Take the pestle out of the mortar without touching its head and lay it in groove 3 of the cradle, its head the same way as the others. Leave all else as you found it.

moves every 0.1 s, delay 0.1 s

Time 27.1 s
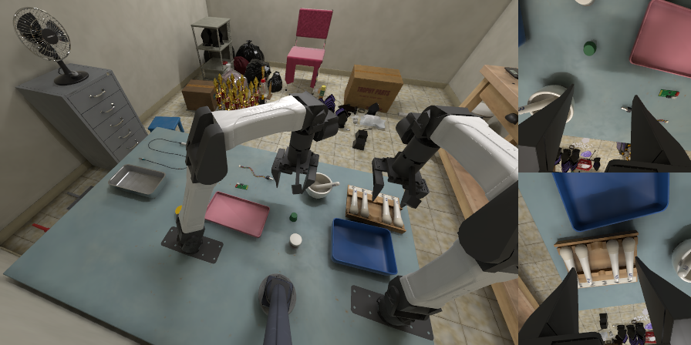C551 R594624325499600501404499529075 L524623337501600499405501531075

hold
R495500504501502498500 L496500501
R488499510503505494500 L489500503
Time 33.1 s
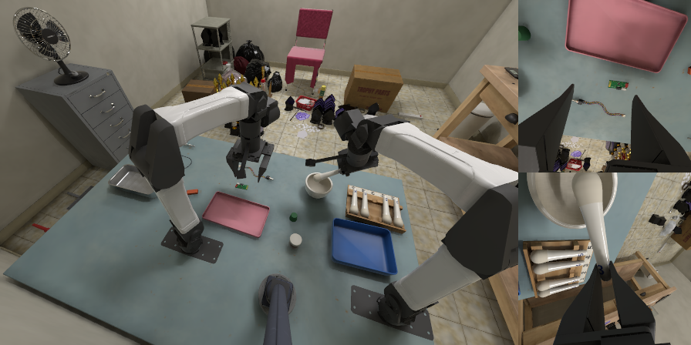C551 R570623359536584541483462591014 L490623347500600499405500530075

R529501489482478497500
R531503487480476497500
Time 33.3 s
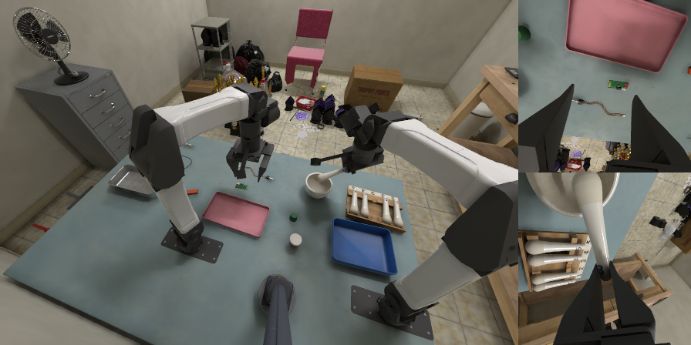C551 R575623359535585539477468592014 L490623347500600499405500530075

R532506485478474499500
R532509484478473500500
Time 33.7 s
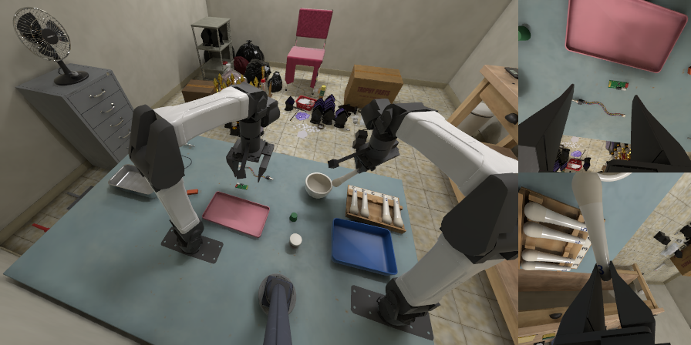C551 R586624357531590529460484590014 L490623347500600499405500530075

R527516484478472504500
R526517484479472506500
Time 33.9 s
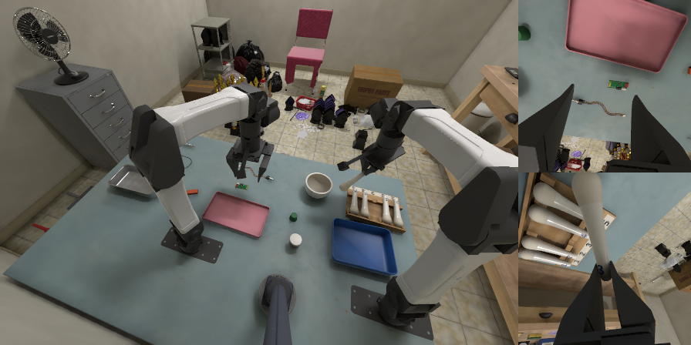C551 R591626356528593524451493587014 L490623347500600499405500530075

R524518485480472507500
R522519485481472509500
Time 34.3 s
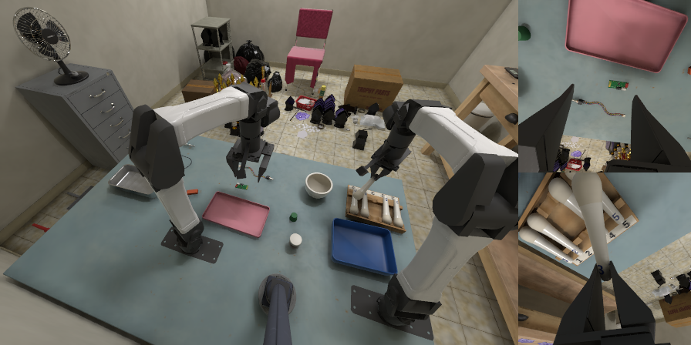C551 R600632353519597512433504574014 L490623347500600499405500530075

R515523487483473512500
R513523488484473513500
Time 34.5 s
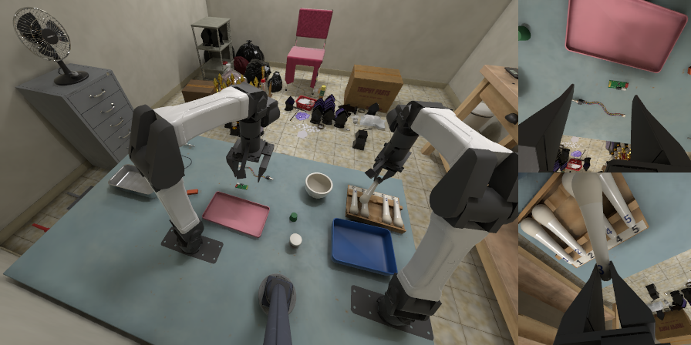C551 R604635352514599505425507566014 L490623347500600499405500530075

R510523489486473515500
R508523490487474515500
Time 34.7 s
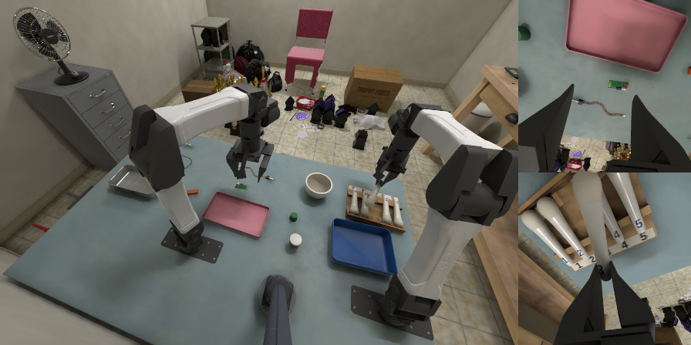C551 R606639351509600499418507557014 L490623347500600499405500530075

R504520491489476514500
R502516492491480513500
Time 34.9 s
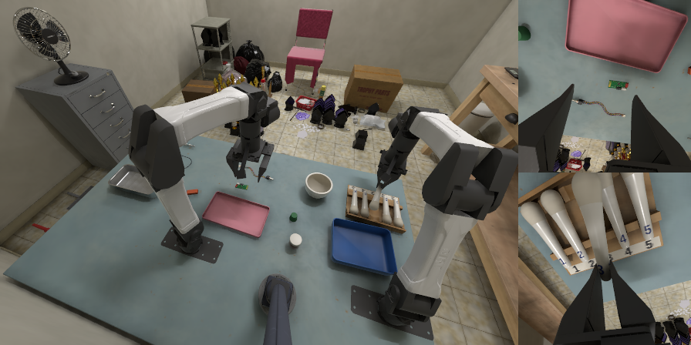C551 R608643351503600494412505547014 L490623347500600499405500530075

R499509493494485510500
R498504493
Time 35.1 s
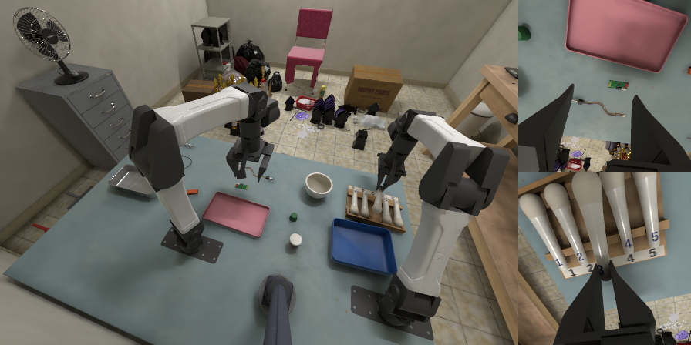C551 R609646350498600490408502539014 L490623347500600499405500530075

hold
hold
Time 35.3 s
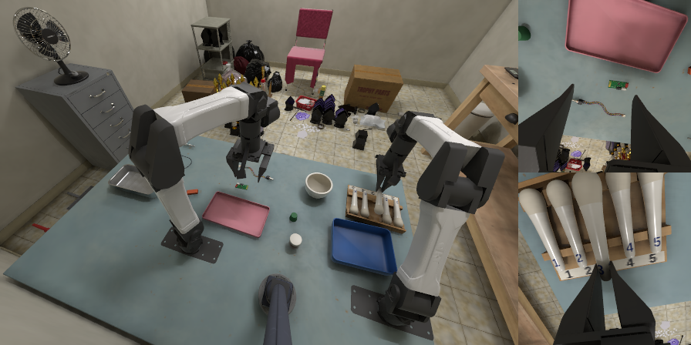C551 R609646350496599489406500535014 L490623347500600499405500530075

R498505497498499502500
R498510498
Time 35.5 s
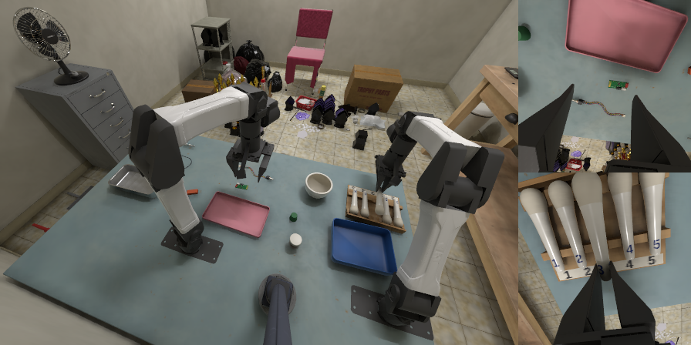C551 R609647350496599489406499534014 L490623347500600499405500530075

R498516498498500502500
R498520498498499502500
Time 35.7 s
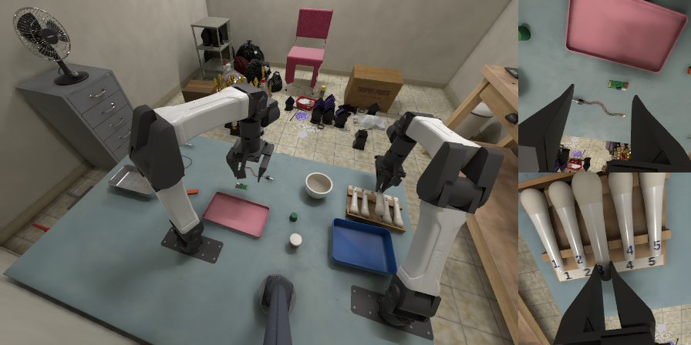C551 R609648349495599488406500534014 L490623347500600499405500530075

R499522499498499502500
R499522500
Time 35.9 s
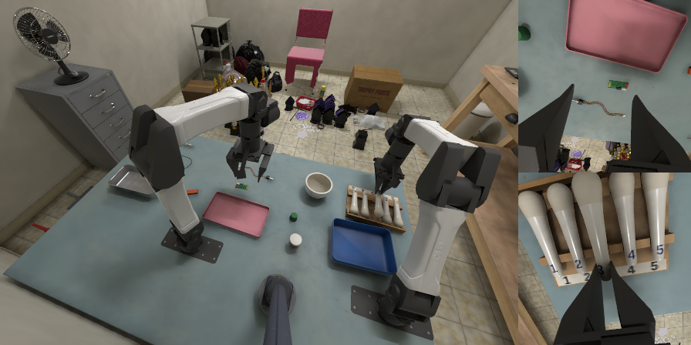C551 R608651348495599486406500534014 L490623347500600499405500530075

R499518500
R499514501
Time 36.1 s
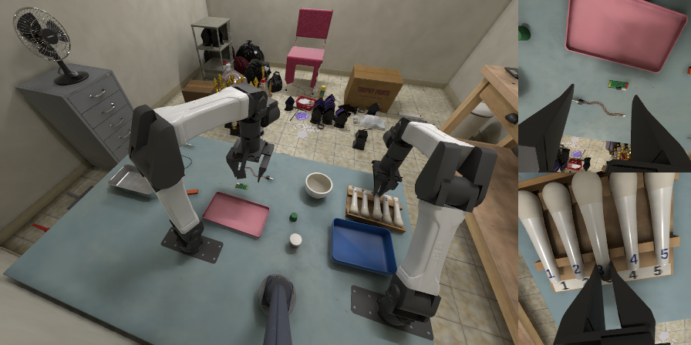C551 R608654348494599485406500534014 L490623347500600499405500530075

hold
R500508502
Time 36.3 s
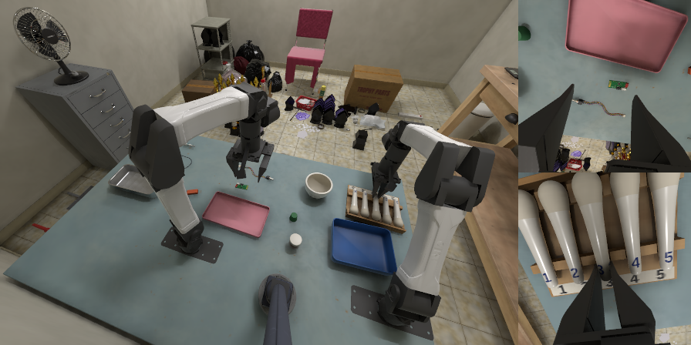C551 R608655348494599485406500534014 L490623347500600499405500530075

hold
hold
R499505500500499501513
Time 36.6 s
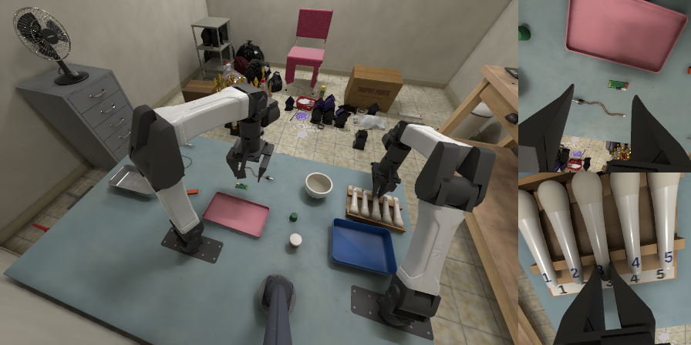C551 R608655348494599485406499534014 L490623347500600499405500530075

R499502499500500501500
R501495499501499500500
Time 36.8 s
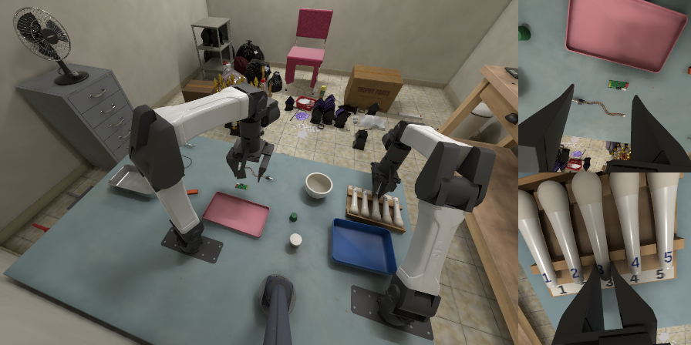C551 R608655348493599485406498534027 L490623347500600499405500530075

R502486499502500499500
R501473498504499498500
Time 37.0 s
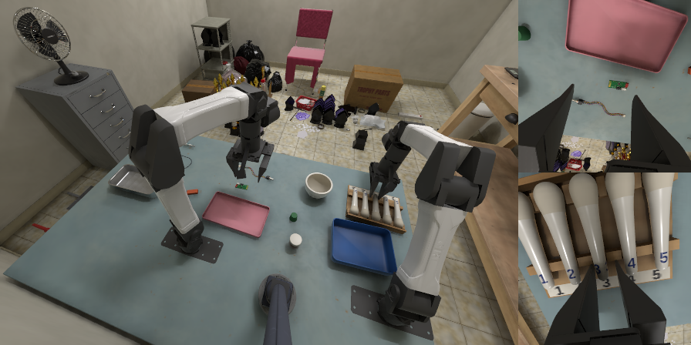C551 R608654348493599486406498534027 L490623347500600499405500530075

R500461496505499498519
R498457492505499498500
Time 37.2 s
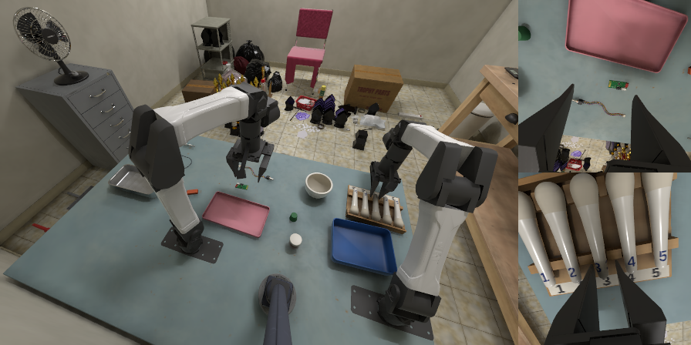C551 R608651349493599489406498534038 L490623347500600499405500530075

R498461488503499498519
R497466483501500499500
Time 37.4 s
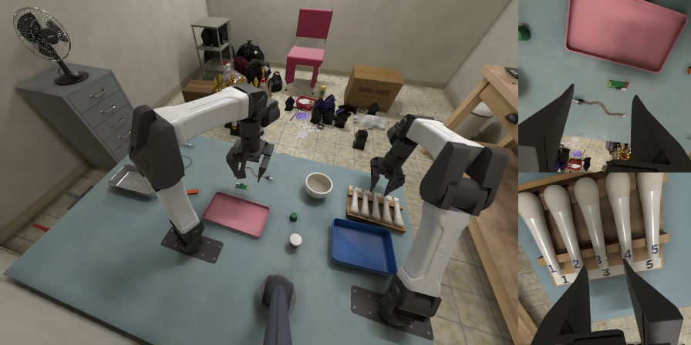C551 R607644348494600493406497534057 L490623347500600499405500530075

R497471481500500499510
R497477481
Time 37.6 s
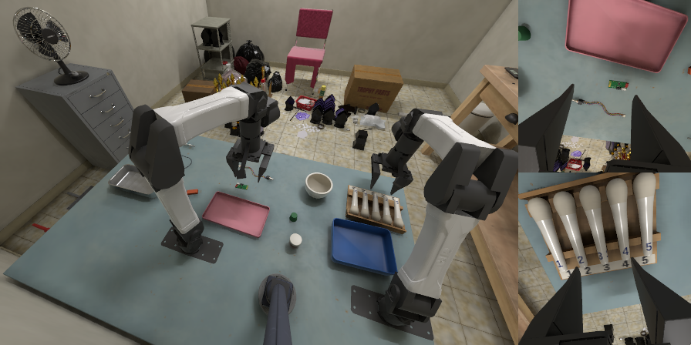C551 R607639347495600494406497534074 L490623347500600499405500530075

R497482483
R499488488
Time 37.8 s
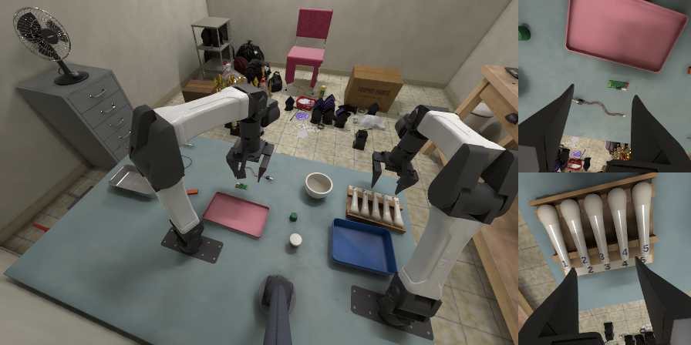C551 R606636344495600495406497534075 L490623347500600499405500530075

hold
R500496495
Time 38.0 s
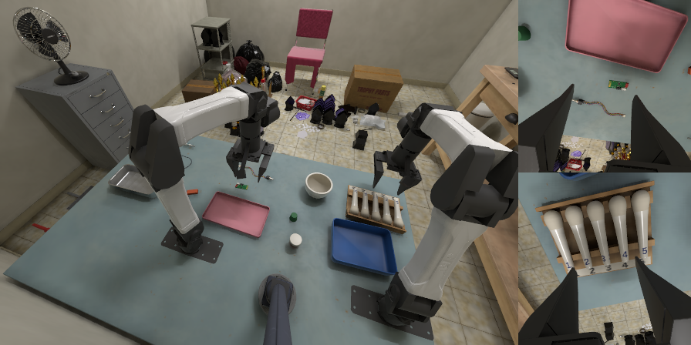C551 R606634343495600494406497534075 L490623347500600499405500530075

hold
hold
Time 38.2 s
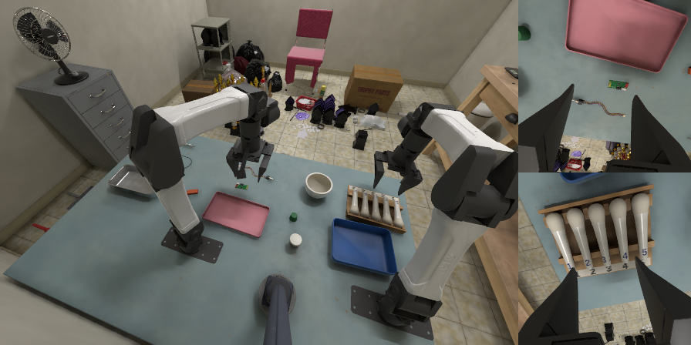C551 R606634342495600494406497534075 L490623347500600499405500530075

hold
hold
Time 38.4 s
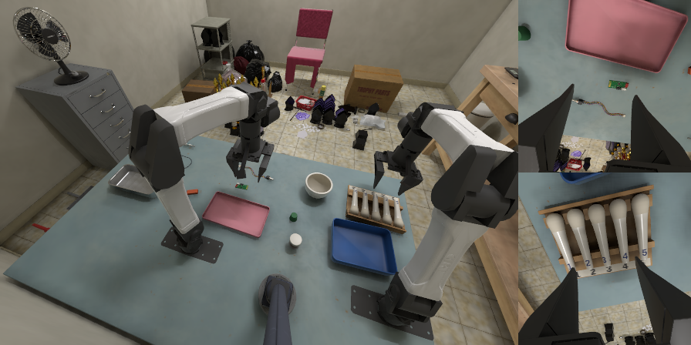C551 R606634342495600494406497534075 L490623347500600499405500530075

hold
hold
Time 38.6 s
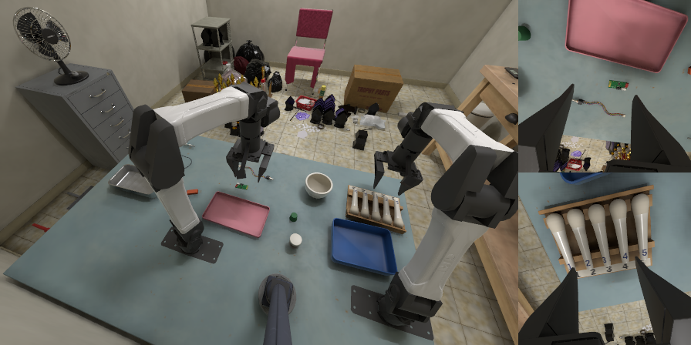C551 R606634342495600494406497534075 L490623347500600499405500530075

hold
hold
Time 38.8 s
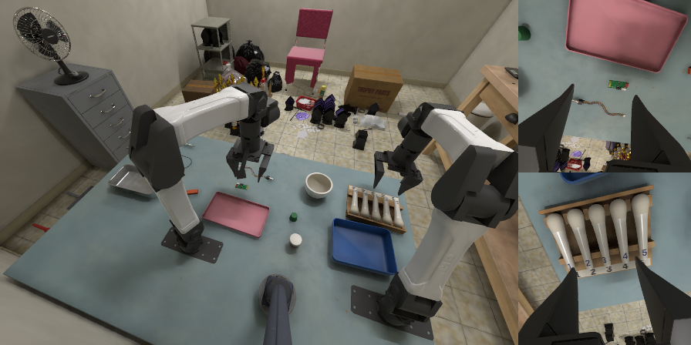C551 R606634342495600494406497534075 L490623347500600499405500530075

done
